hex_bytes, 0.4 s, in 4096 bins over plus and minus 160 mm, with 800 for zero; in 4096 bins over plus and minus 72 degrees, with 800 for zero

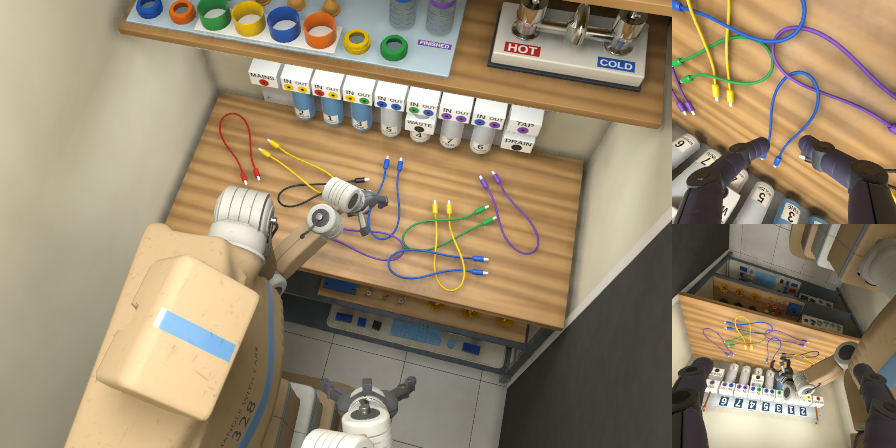R -8 1086 216, 0 87 49, -100 0 -1, 126, tips 0 -74 146, 0 74 147. L 11 1469 746, 31 90 31, -91 37 -16, 26, tips 0 22 146, 0 -21 147. Base. Camera 1622, -5 90 43, 100 6 0

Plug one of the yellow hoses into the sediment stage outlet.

8008008008008008000008008008008008008008108228157F580D7D6CBB800800800800800800800800800
